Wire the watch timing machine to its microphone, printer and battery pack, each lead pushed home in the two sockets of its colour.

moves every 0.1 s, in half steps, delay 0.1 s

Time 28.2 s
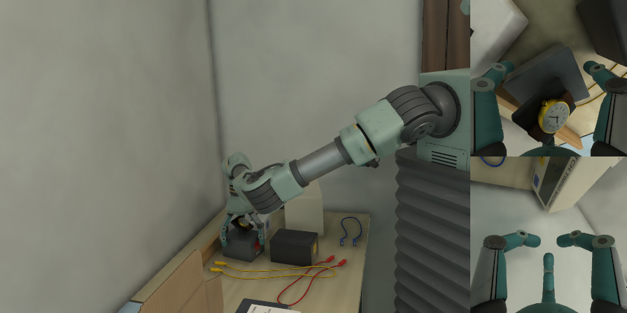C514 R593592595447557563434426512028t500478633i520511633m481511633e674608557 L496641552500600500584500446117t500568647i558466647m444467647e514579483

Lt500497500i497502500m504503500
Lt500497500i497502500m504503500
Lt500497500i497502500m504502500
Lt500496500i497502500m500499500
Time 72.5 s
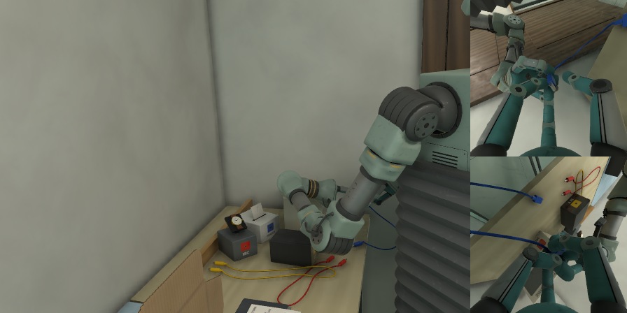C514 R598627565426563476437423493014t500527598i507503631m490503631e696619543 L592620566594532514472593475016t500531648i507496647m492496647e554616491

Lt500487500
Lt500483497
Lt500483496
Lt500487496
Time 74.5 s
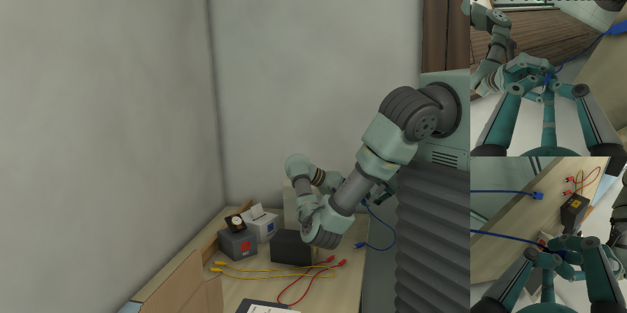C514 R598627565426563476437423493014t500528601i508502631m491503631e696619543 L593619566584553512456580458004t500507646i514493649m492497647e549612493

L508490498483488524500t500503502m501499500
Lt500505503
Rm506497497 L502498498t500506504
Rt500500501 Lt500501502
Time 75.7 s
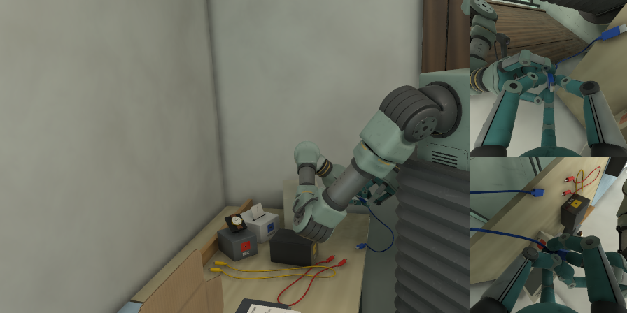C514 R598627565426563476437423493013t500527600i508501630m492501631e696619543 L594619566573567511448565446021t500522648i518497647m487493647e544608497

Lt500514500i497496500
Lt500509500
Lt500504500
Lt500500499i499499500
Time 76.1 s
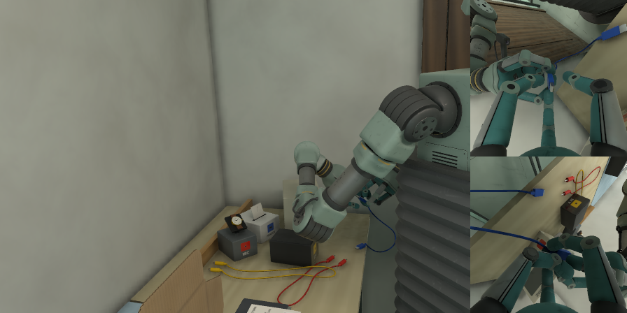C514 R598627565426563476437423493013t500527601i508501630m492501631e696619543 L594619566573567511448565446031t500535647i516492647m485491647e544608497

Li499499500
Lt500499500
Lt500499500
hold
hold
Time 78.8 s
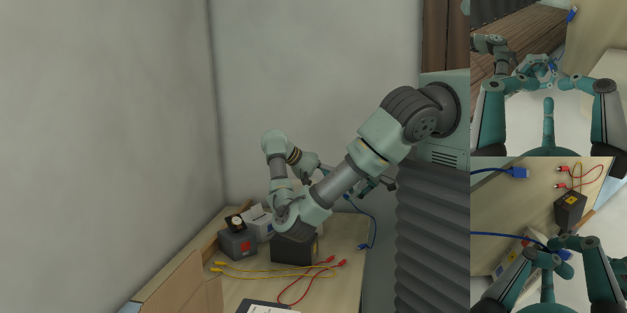C514 R582621563433570477432429482013t500527600i508501630m492501631e680613551 L567601558574563524438578487031t500524632i520488633m479488633e531601486

R457484489 L497512495
R474488491503498497500 L519516502
hold
hold
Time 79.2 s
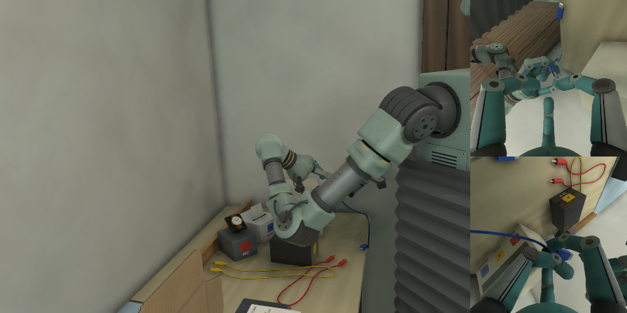C514 R575619561436573478430432478013t500527600i508501630m492501631e671610553 L565603557574562527437577497031t500524633i520488633m479488633e532603482

hold
hold
hold
R495482503 L494482501
R487464505 L487464505
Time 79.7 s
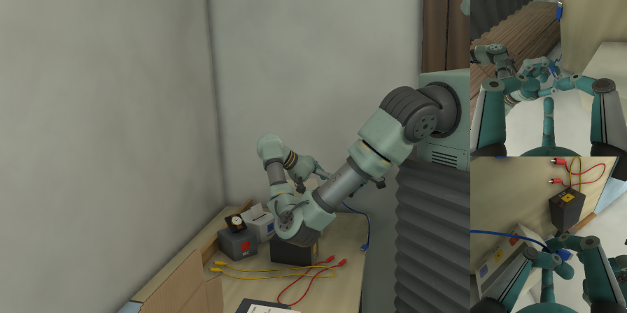C514 R575619561436573478430432478013t500527600i508501630m492501631e671610553 L565603557574562527437577496031t500524633i520488633m479488633e532603482

R473438510 L473438508
R464420512 L464420512e451440529
R456404513 L456404513e445428532
R454398514 L454398514e446422534
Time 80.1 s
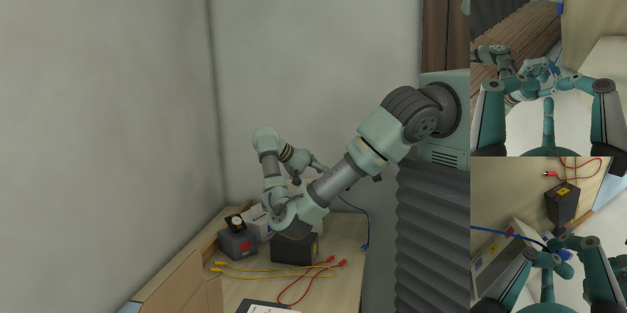C514 R571612562436573478430432478013t500527601i508501630m492501631e667605557 L561596558574562526437577496031t500524633i520488633m479488633e527598484

R458402513 L456402513e451422531
R463414510 L463414510
R473434508 L473434508
R482454504 L482454504
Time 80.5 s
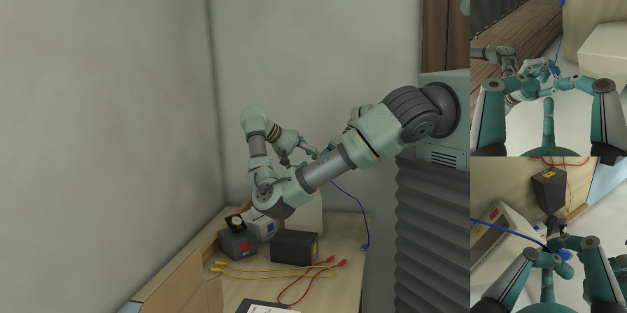C514 R564597565436573478430432478013t500527600i508501630m492501631e658594564 L554581561574562526437577496031t500524633i520488633m479488633e519585489

R492472502 L492474502
L498486500
hold
hold
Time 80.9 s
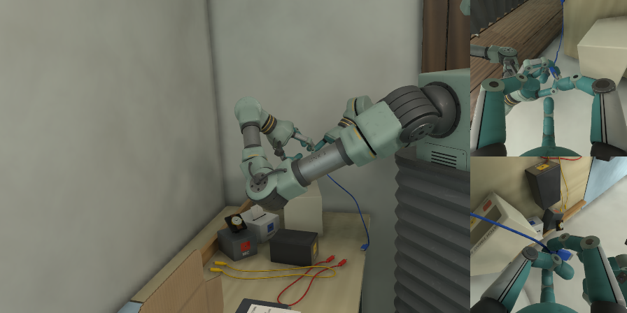C514 R561591565436573478430432478013t500527600i508501630m492501631e655589567 L551575561574562526437577496031t500524633i520488633m479488633e516580490

hold
Lt500501504i490506503m510505503
hold
Lt500501504i490506503m510506503
Li490506502m510506502
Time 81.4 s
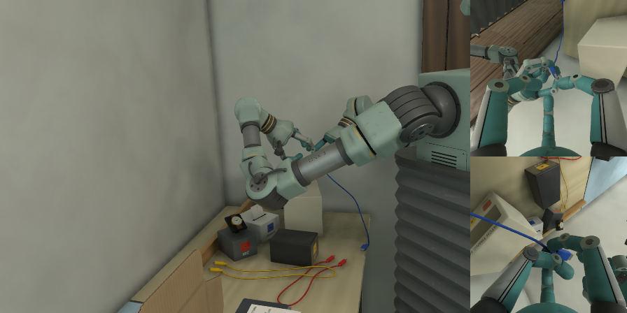C514 R561591565436573478430432478013t500527600i508501630m492501631e655589567 L551575561574562526437577496023t500525636i515492636m485491636e516580490

Lt500501502i490506501m510506501
Li490506501m510506501
Lt500501502i494503502m507504502
Li497500503m504501503
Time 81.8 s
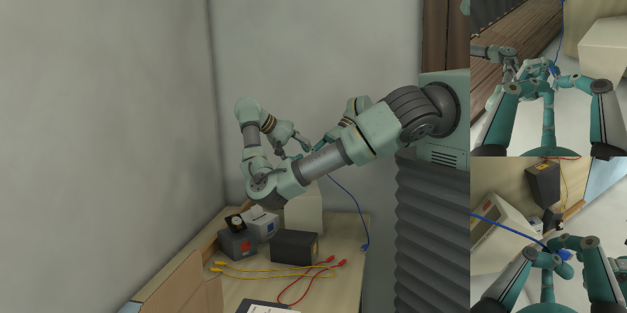C514 R561591565436573478430432478013t500527600i508501630m492501631e655589567 L551575561574562526437577496010t500525638i506498639m494497639e516580490

Lt500501501i499498504m501499504
Lt500502501i500498504m499498504
Lt500504504i500498503
Lt500509507
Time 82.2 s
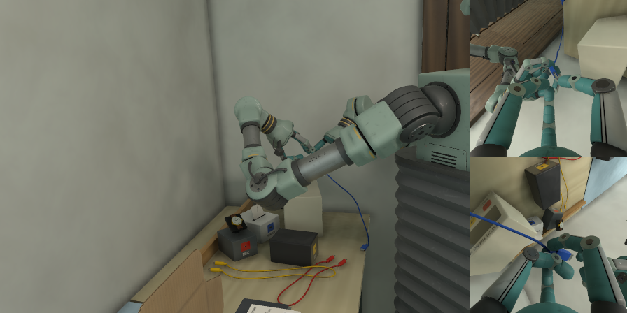C514 R561591565436573478430432478013t500527600i508501630m492501631e655589567 L551575561574562526437577496012t500526640i507497645m493497645e516580490

hold
Lt500505503
L504500499502502498500m501500500
L506506501504506489500
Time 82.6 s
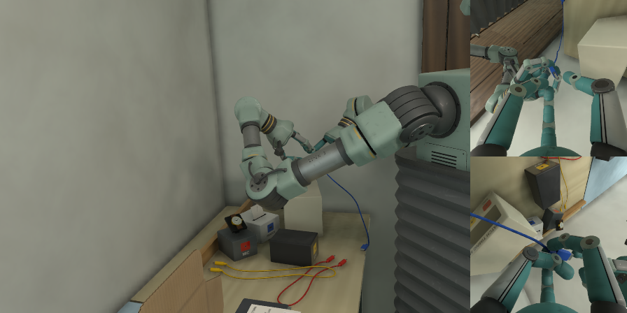C514 R561591565436573478430432478013t500527600i508501630m492501631e655589567 L551575561574562526437577496019t500535647i507496647m492496646e516580490

L509512502506508482500
L511516504508510478500
L518518506506508480500
L530520508
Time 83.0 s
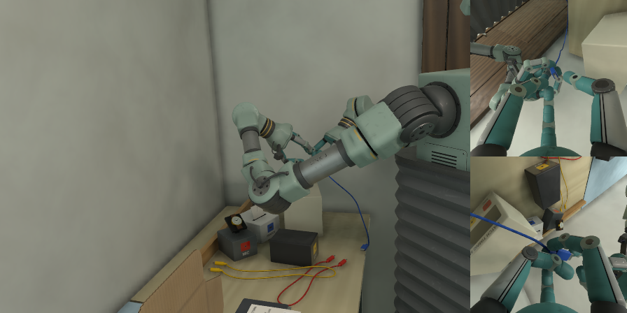C514 R561591565436573478430432478013t500527600i508501630m492501631e655589567 L552577562579555525443582501019t500535647i508496647m493496647e518584490

L535520509
L530518506e526528515
L519514504e519520512
L506512501
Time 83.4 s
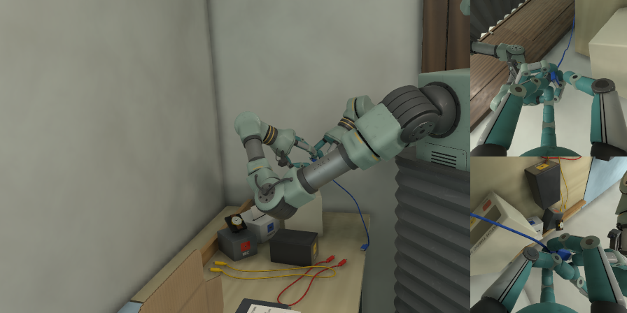C514 R561591565436573478430432478013t500527600i508501630m492501631e655589567 L556580563583550524448585503019t500535647i508496647m493496647e522588492

L500510500
hold
hold
hold
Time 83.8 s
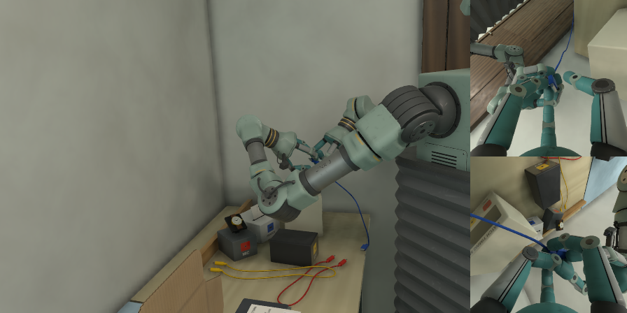C514 R561591565436573478430432478013t500527600i508501630m492501631e655589567 L557582564583550524447585503019t500535647i508496647m493496647e523590492

hold
Lt500490502
Lt500493504
Lt500492503
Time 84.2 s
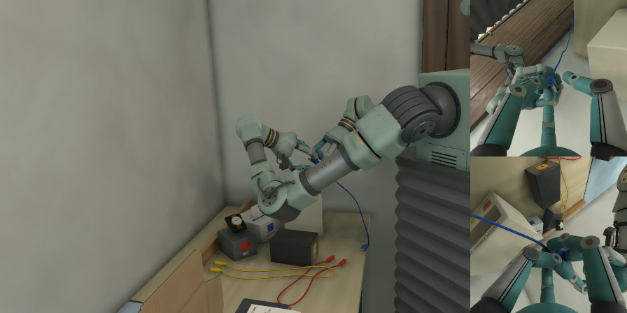C514 R561591565436573478430432478013t500527600i508501630m492501631e655589567 L556582564583550524447585503016t500531648i508496647m493496647e523590492

Lt500488500
Lt500484498
Lt500484497
Lt500487497
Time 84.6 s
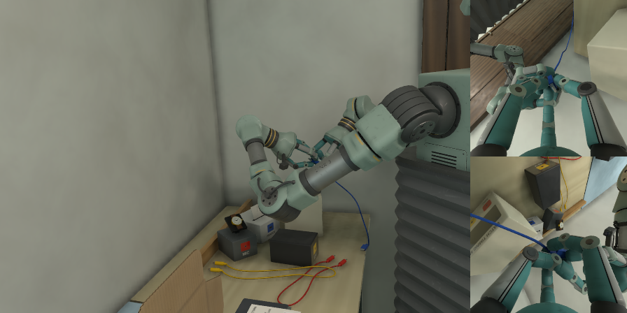C514 R561591565436573478430432478013t500527600i508501630m492501631e655589567 L556582564583550524447585503008t500519649i508496647m493496647e523590492

Lt500482494i499502499m501502500
Lt500481492i499505498m501505499
Lt500479490i498508498m502508498
Lt500477486i498513496m502513496
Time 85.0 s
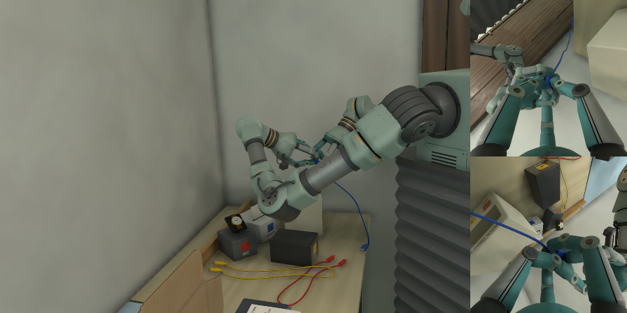C514 R561591565436573478430432478013t500527600i508501630m492501631e655589567 L556582564583551524447585503007t500511649i507491648m492491648e523590492

Lt500476484i497516495m503516494
Lt500476484i495517493m505517493
hold
L504496499489494498500
L504498501471480496500
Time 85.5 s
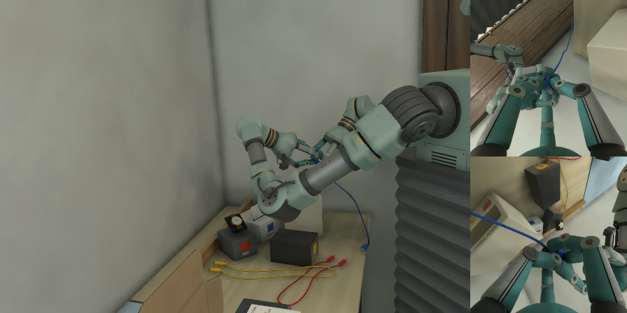C514 R561591565436573478430432478013t500527600i508501630m492501631e655589567 L556582564583550524447585503006t500511648i507492647m493492647e523590492

L504498501452468494500
L504498501440460494500
L506496501437458493500e474466493
L507496503435456493500
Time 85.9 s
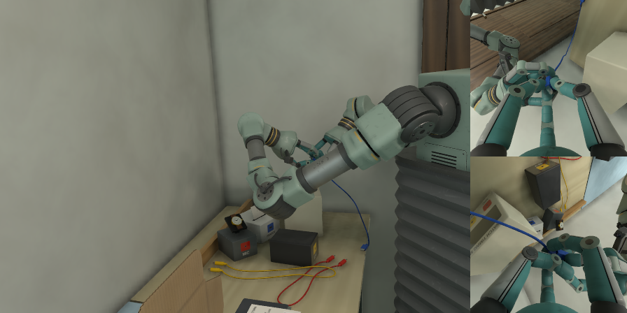C514 R561591565436573478430432478012t500527600i508501630m492501631e655589567 L557582564580554524452584473005t500511648i507492647m493492647e520587490

L507496503448462495500t500496498i500505499
Rt500500498 L506498501467476497500t500493497i500509499
Rt500500497 Lt500489495i500512498
Ri496502499 Lt500482492i499513498m504511496
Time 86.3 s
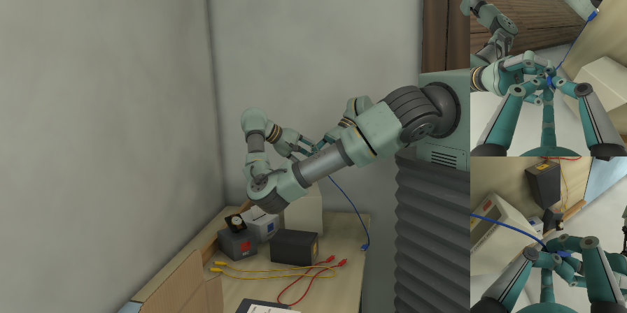C514 R561591565436573478430432478012t500527599i507501629m492500631e655589567 L557582565578558524462573444006t500515649i507495647m493496647e516582489

Rt500500499 Lt500477489i499513497m503509497
Lt500476487i499513496m502507498
Rt500500501 L503498497500500500500
L497492497
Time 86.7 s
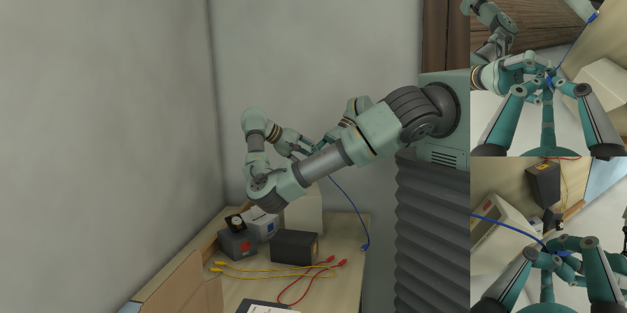C514 R561591565436573478430432478012t500527598i507501629m492500631e655589567 L557582565578558524463573442005t500514649i508495648m493494647e516582489

L491486494
L484480493
L482476492
L484478493
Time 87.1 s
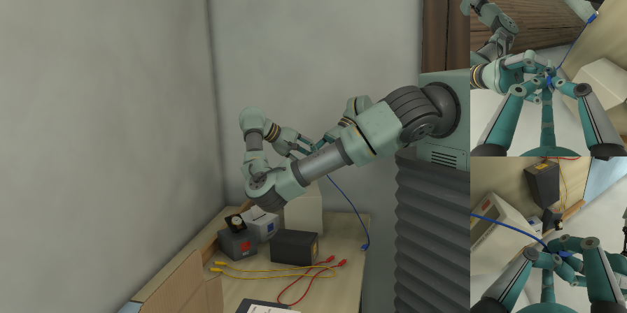C514 R561590565435573478430432478012t500527599i507503630m492503632e655589567 L556581564578558524463573442006t500513649i508495648m494493647e515580488

hold
Rt500499499
Rm506495495
hold
Rt500501501
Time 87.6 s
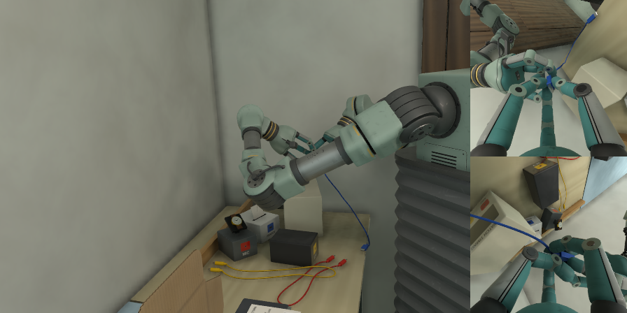C514 R560590565435573478430432478014t500527598i507506631m492505632e654588567 L554580564578558524463573442006t500513649i509495648m493493647e514579488

Rt500478526i505500502m496501500 L495490497500500500500
Rt500457532i515505502m487506500
Rt500459528i517506502m484508500
Rt500471514i514505500m488506500
Rt500484506i504502500m496502500
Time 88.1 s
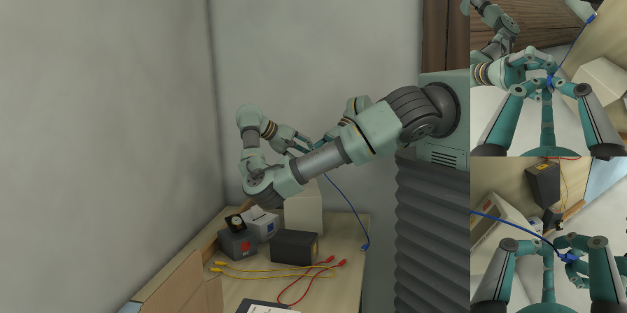C514 R561591565436573478430432478015t500492628i517510633m483509632e655589567 L553579563578558524463573442006t500513649i509495648m494493647e514578488

Rt500492503i498500500m501500500
Rt500496500
hold
hold
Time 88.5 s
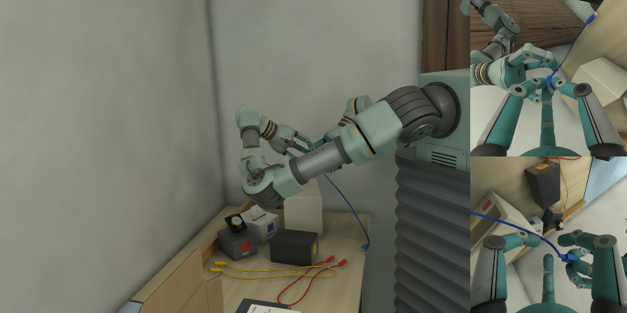C514 R561591565436573478430432478030t500477633i520512633m480512632e655589567 L553579563578558524463573442006t500513649i509495648m494493647e514578488

L500500498
L493504495503506505500
L484512491507516513500
L479518490510520516500
L481522490507516513500
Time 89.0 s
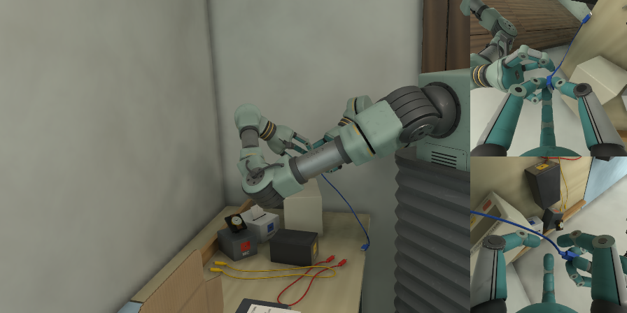C514 R561591565436573478430432478029t500477632i520511633m480512632e655589567 L552580563577561521458572445006t500513649i509495648m494493647e514578488

L486522493e505508505
L492514493
L497506497
hold
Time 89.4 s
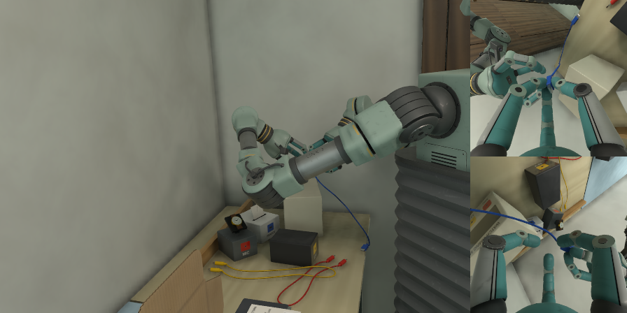C514 R561591565436573478430432478029t500477632i520511633m480512632e655589567 L549584562575563519452572449006t500513649i509495648m494493647e514578488

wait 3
Rt500508501
Rt500505505
Rt500509500
Rt500513494
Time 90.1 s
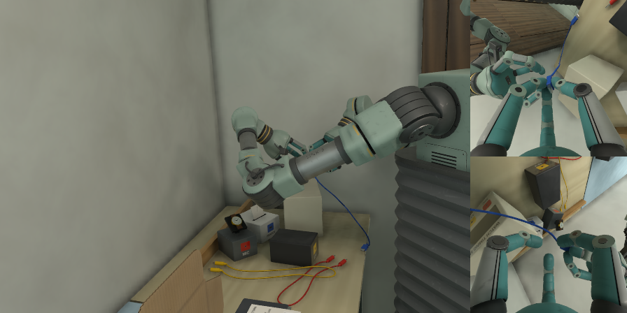C514 R561591565436573478430432478026t500482634i520511633m480512632e655589567 L549584562575563519452572449006t500513649i509495648m494493647e514578488

Rt500513494
Rt500513493
Rt500512492
Rt500512492
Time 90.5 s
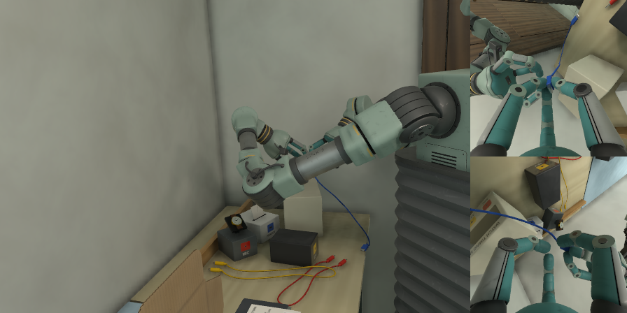C514 R561591565436573478430432478017t500496629i520511633m480512632e655589567 L549584562575563519452572449006t500513649i509495648m494493647e514578488

Rt500511491
Rt500510491
Rt500510490
Rt500509490
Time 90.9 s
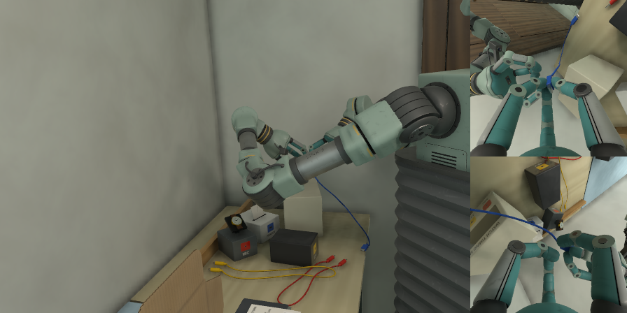C514 R561591565436573478430432478021t500510618i520511633m480512632e655589567 L549584562575563519452572449006t500513649i509495648m494493647e514578488

Rt500509490
Rt500508491
Rt500507491
Rt500506493
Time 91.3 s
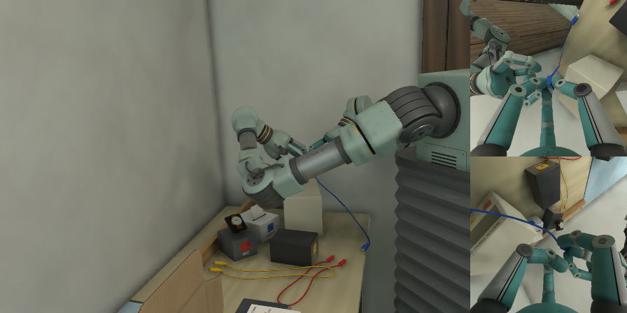C514 R561591565436573478430432478028t500521606i520511633m480512632e655589567 L549584562575563519452572449006t500513649i509495648m494493647e514578488

hold
hold
Rt500501500 L511498502488488490500
Rt500501501 L517498505477478480500
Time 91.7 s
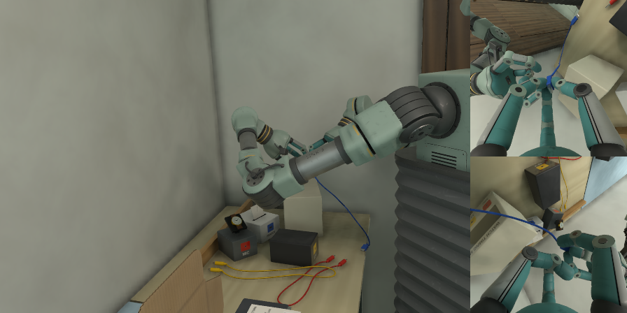C514 R561591565436573478430432478032t500527599i520511633m480512632e655589567 L549584562575563519452572449006t500513649i509495648m494493647e514578488

Rt500501502 L524498507470470474500
L526496507474472473500
Rt500500502 L526494507482480481500
L524490505
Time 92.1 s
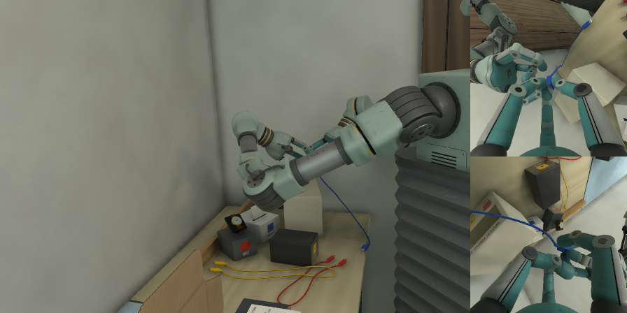C514 R561591565436573478430432478033t500528601i520511633m480512632e655589567 L552584563580557521468569435006t500513649i509495648m494493647e514579487

Rt500500501
L513494501
hold
hold
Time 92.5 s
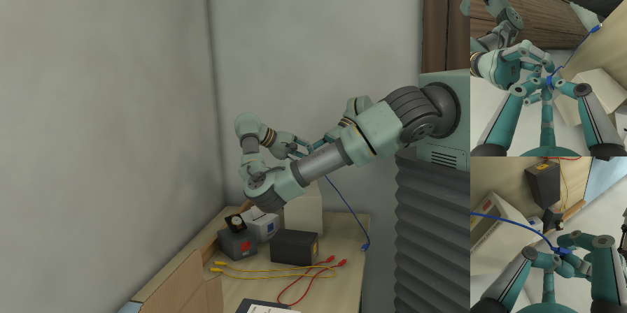C514 R561591565436573478430432478033t500528602i520511633m480512632e655589567 L554583564581554522474567430006t500513649i509495648m494493647e515580487

hold
hold
L504496499
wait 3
Ri496498502m504497502 L504498499
hold
Ri494497499m505497500
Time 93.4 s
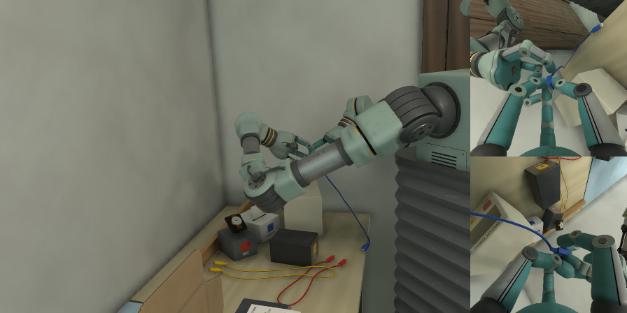C514 R561591565436573478430432478033t500528602i520511633m480512632e655589567 L555583564581554522474567431006t500513649i509495648m494493647e515580487

Ri493496497m507496498
Ri493496496m507496497
Ri493496497m507496497
Rt500500499i493496497m508497496
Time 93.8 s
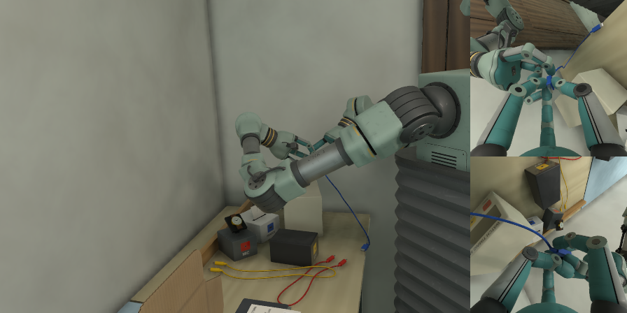C514 R561591565436573478430432478024t500528602i514508633m486508633e655589567 L555583564581554522474567431006t500513649i509495648m494493647e515580487

Rt500500498i494497497m508498495
Rt500500499i494497497m508498495
Ri493497497m509499495
hold
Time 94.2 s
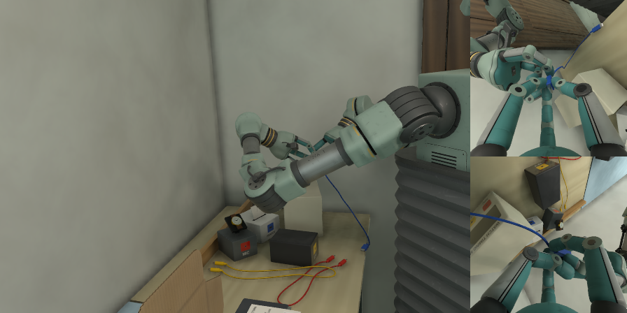C514 R561591565436573478430432478015t500528601i509504631m491504630e655589567 L555583564581554522474567431006t500513649i509495648m494493647e515580487

Rt500499498m509500495
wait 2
L504496499
L506496499
hold
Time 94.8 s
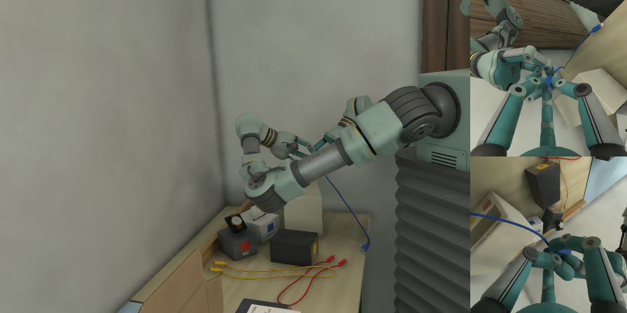C514 R561591565436573478430432478014t500527599i509504631m492504630e655589567 L555583564581554522474567431006t500513649i509495648m494493647e515580487

hold
hold
L504496499
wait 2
L506496501
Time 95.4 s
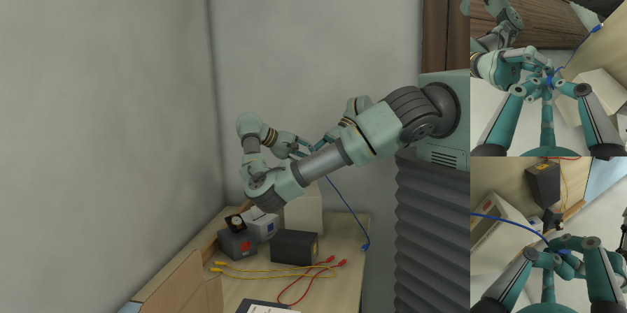C514 R561591565436573478430432478014t500527599i509504631m492504630e655589567 L555583564581554522474567431006t500513649i509495648m494493647e515580487

hold
hold
L504496499
hold
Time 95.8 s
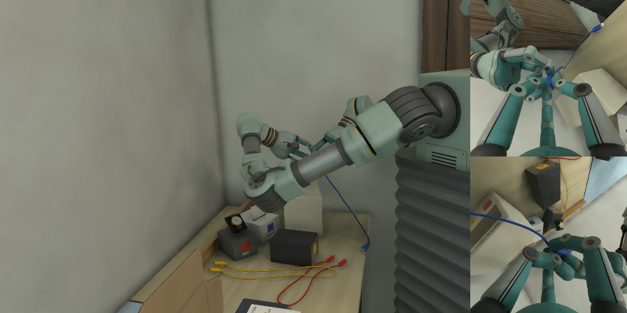C514 R561591565436573478430432478014t500527599i509503631m492504630e655589567 L555583565581554522474567431006t500513649i509495648m494493647e515580488

hold
Lt500508498i507496500m493496500
hold
Lt500508498i507496500m493496500
Lt500509497i505496500m493496500
Lt500513500i501499500m497500500
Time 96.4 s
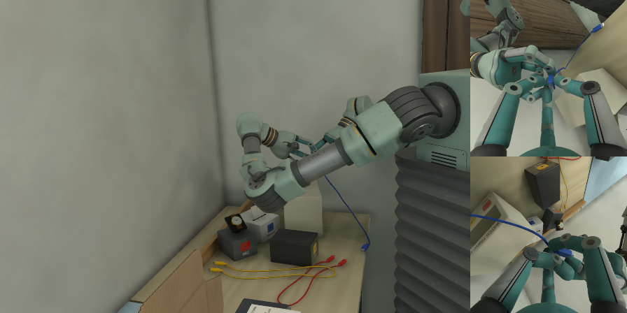C514 R561591565436573478430432478014t500527599i509503631m492504630e655589567 L555583565581554522474567431019t500520646i514492648m488490647e515580488

R504496499 Lt500514501m498501500
Lt500509502i499501499m500503500
Lt500503501
hold
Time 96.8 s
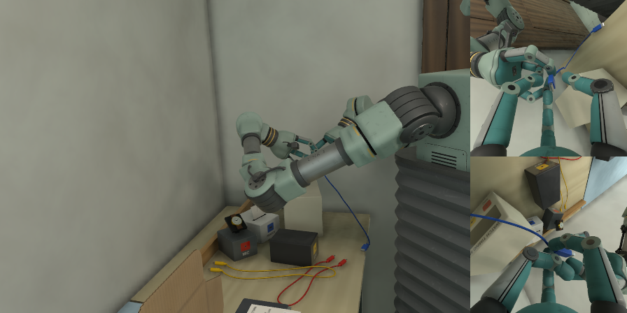C514 R561591565436573478430432478014t500527599i509503631m492504630e655589567 L555583565581554523474567431031t500534647i516491648m485490647e515580488

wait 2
L500494498
L497490497
L489484496
L483478495
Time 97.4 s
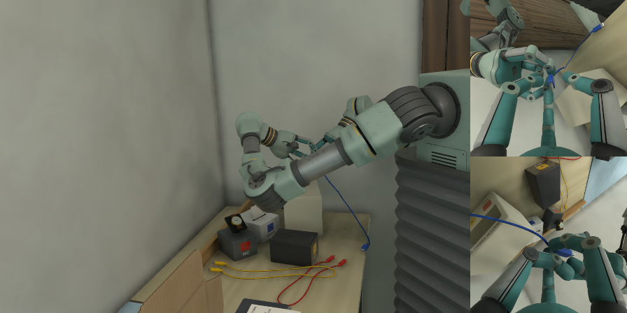C514 R561591565436573478430432478014t500527599i509503632m492504630e655589567 L555582564581554522474567431030t500534647i515491647m485491647e515580488

L474472493
L470470492
L472472492
L476476493
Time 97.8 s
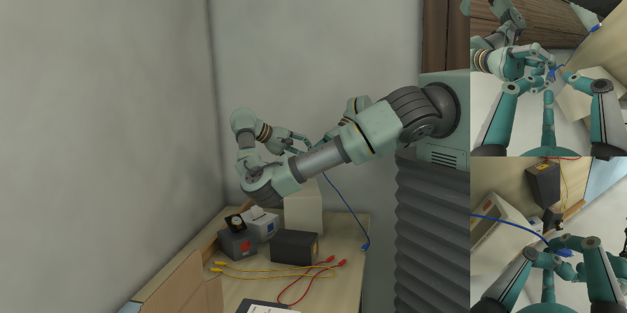C514 R561591565436573478430432478014t500527599i509503632m492504630e655589567 L550579564581554522474567431030t500534647i515491647m485491647e513577487

hold
hold
hold
hold
R514502517505504497500 L512510491506504507500e509514502
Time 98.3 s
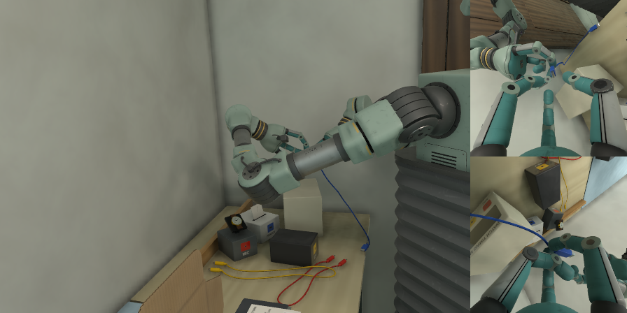C514 R561591565436573478430432478014t500527599i509503632m492504630e655589567 L548577563581554522474567431030t500534647i515491647m485491647e512574487

R524506538511510496500 L525528482510508516500e511526496
R537512558523522501500e529520500 L550554473519518531500e521542493
R543514569535532511500e539546483 L569572471525528542500
R546516570545540519500 L580580471531536551500
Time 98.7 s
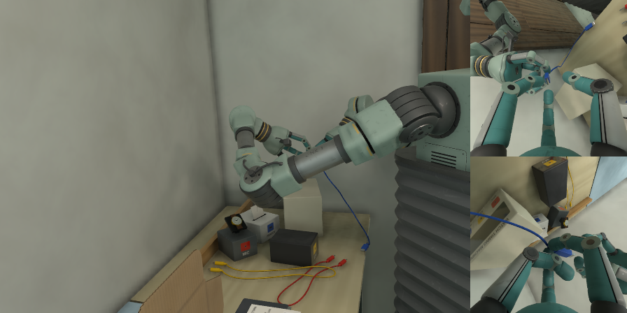C514 R563592569436575482428434478014t500527599i509503632m492504630e657589568 L549579562579557522470568433030t500534647i515491647m485491647e513577486

R548516572547544521500 L580578473532542555500
R549516576540544504500 L576576474530546557500
R548516580526542480500e500500498 L572572474528550557500
R541512579511538457500 L571570477524552556500
